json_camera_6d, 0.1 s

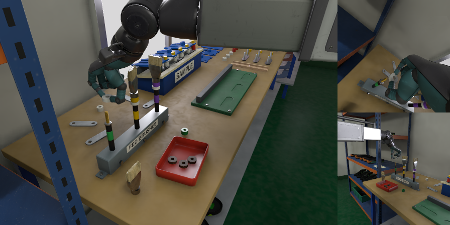R -142 -29 572, 0 85 53, -82 -30 49, 5, tips 18 30 104, 18 65 104, 7 33 77, -8 30 69, -17 31 62. Camera 480, 0 -85 -53
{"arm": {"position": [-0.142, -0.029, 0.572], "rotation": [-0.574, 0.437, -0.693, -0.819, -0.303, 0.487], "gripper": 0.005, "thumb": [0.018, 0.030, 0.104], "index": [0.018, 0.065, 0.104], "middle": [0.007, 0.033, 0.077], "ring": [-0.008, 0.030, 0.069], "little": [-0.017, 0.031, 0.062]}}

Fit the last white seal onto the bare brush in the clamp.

{"arm": {"position": [-0.150, -0.015, 0.580], "rotation": [-0.514, 0.451, -0.729, -0.858, -0.271, 0.437], "gripper": 0.000, "thumb": [0.018, 0.032, 0.104], "index": [0.019, 0.062, 0.103], "middle": [0.007, 0.033, 0.077], "ring": [-0.008, 0.029, 0.069], "little": [-0.017, 0.031, 0.062]}}
